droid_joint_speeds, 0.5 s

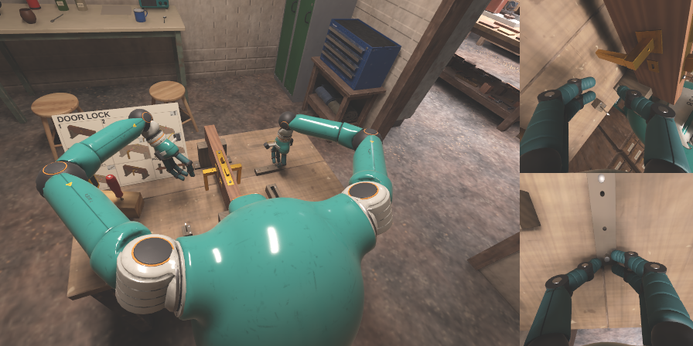R joints 69 60 -68 87 82 -80 43, 499 -279 46, 0 0 -100, 100 -1 0, 13, tips 0 -16 146, 12 15 147, -12 15 147. L joints 81 52 -72 77 -55 85 -95, 449 126 147, -41 -45 -79, -54 -58 61, 30, tips 0 24 145, 12 -23 147, -12 -23 147. Torso joints 484. Base. Camera -170 162 856, 58 -31 -75, -35 -93 11

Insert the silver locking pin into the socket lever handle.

[-0.01, -0.01, 0.00, -0.01, -0.01, 0.01, 0.00, 0.97, 0.000, 0.011, 0.002, 0.000, -0.010, -0.001, 0.000, -0.011, 0.000, 0.00, 0.00, 0.00, 0.00, 0.00, 0.00, 0.00, 0.76, 0.000, 0.000, 0.000, 0.000, 0.000, 0.000, 0.000, 0.000, 0.000, 0.000, 0.000, 0.000, 0.000]
